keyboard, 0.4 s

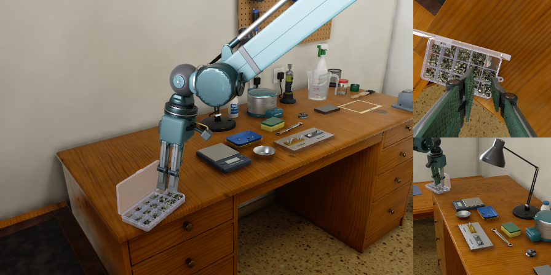R -121 524 907, -20 98 -3, 31 9 95, 32. Camera 1345, -1 39 92, 100 3 0

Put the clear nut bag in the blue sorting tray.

> a10 r1 w5 i1 e11 l7
